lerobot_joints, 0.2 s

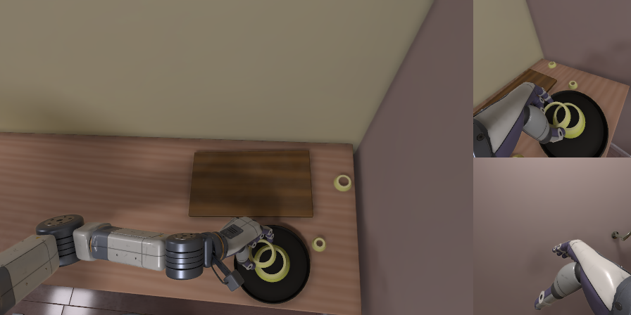R joints 34 11 -14 142 20 -79 97, 500 -62 483, 45 89 -8, 89 -44 8, 96, tips 15 -12 123, 21 106 124, 4 106 125, -13 107 122, -28 104 102. L joints -15 31 22 117 11 -74 72, 441 502 75, 36 -14 -92, -36 -93 0, 38, tips 15 -9 125, 15 -81 125, 6 -44 66, -10 -41 59, -21 -40 54. Torso joints 762. Camera 499 398 858, -20 37 -91, 96 26 -11
{"right_j1.pos": 33.5, "right_j2.pos": 10.8, "right_j3.pos": -13.6, "right_j4.pos": 141.8, "right_j5.pos": 20.5, "right_j6.pos": -79.0, "right_j7.pos": 96.6, "right_grip.pos": 100, "right_thumb_x.pos": 14.9, "right_thumb_y.pos": -12.0, "right_thumb_z.pos": 123.1, "right_index_x.pos": 21.1, "right_index_y.pos": 105.6, "right_index_z.pos": 124.2, "right_middle_x.pos": 3.9, "right_middle_y.pos": 106.3, "right_middle_z.pos": 125.3, "right_ring_x.pos": -12.5, "right_ring_y.pos": 106.7, "right_ring_z.pos": 121.6, "right_little_x.pos": -28.1, "right_little_y.pos": 104.4, "right_little_z.pos": 102.2, "left_j1.pos": -15.2, "left_j2.pos": 31.1, "left_j3.pos": 22.1, "left_j4.pos": 116.7, "left_j5.pos": 10.6, "left_j6.pos": -74.3, "left_j7.pos": 72.2, "left_grip.pos": 40, "left_thumb_x.pos": 15.2, "left_thumb_y.pos": -9.4, "left_thumb_z.pos": 124.6, "left_index_x.pos": 15.2, "left_index_y.pos": -81.2, "left_index_z.pos": 125.5, "left_middle_x.pos": 6.4, "left_middle_y.pos": -43.7, "left_middle_z.pos": 66.1, "left_ring_x.pos": -9.8, "left_ring_y.pos": -41.2, "left_ring_z.pos": 59.4, "left_little_x.pos": -21.3, "left_little_y.pos": -40.2, "left_little_z.pos": 53.7, "t1.pos": 762.2}

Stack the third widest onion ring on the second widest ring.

{"right_j1.pos": 33.5, "right_j2.pos": 10.9, "right_j3.pos": -13.5, "right_j4.pos": 141.9, "right_j5.pos": 20.6, "right_j6.pos": -79.0, "right_j7.pos": 96.6, "right_grip.pos": 100, "right_thumb_x.pos": 14.9, "right_thumb_y.pos": -12.0, "right_thumb_z.pos": 123.1, "right_index_x.pos": 21.1, "right_index_y.pos": 105.6, "right_index_z.pos": 124.3, "right_middle_x.pos": 3.9, "right_middle_y.pos": 106.3, "right_middle_z.pos": 125.3, "right_ring_x.pos": -12.6, "right_ring_y.pos": 106.7, "right_ring_z.pos": 121.6, "right_little_x.pos": -28.2, "right_little_y.pos": 104.3, "right_little_z.pos": 102.2, "left_j1.pos": -11.5, "left_j2.pos": 31.3, "left_j3.pos": 18.7, "left_j4.pos": 114.6, "left_j5.pos": 9.8, "left_j6.pos": -74.2, "left_j7.pos": 71.7, "left_grip.pos": 24, "left_thumb_x.pos": 15.5, "left_thumb_y.pos": -14.8, "left_thumb_z.pos": 124.4, "left_index_x.pos": 15.6, "left_index_y.pos": -75.8, "left_index_z.pos": 125.3, "left_middle_x.pos": 6.4, "left_middle_y.pos": -43.7, "left_middle_z.pos": 66.6, "left_ring_x.pos": -9.8, "left_ring_y.pos": -40.9, "left_ring_z.pos": 59.3, "left_little_x.pos": -20.8, "left_little_y.pos": -40.2, "left_little_z.pos": 53.6, "t1.pos": 762.2}
